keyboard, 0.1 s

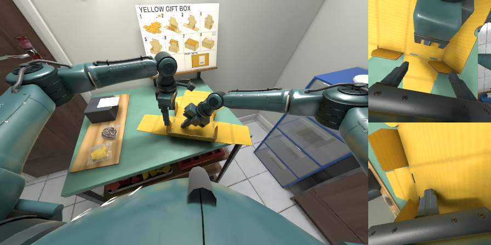R -2 440 393, -59 80 12, 79 60 -12, 0. L -60 363 386, -1 100 -3, -16 -3 -99, 93. Base. Head 6 47. Camera 1215, 0 73 68, 100 0 0

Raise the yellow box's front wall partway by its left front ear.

R> z5 L> d1 f1 w6 x1
